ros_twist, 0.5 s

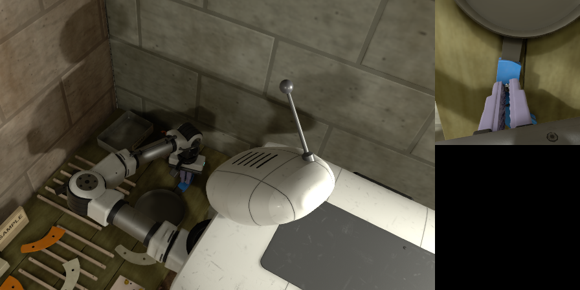R 510 -329 33, 1 1 -100, 96 28 1, 7. Base. Camera 83 434 1237, 26 -60 -76, -87 -49 9

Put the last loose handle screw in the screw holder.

twist: {linear: {x: -0.001, y: 0.000, z: 0.013}, angular: {x: 0.00, y: 0.00, z: 0.00}}
gripper: {position: 0.000}
cmd_vel: {linear: {x: 0.000, y: 0.000}, angular: {z: 0.000}}
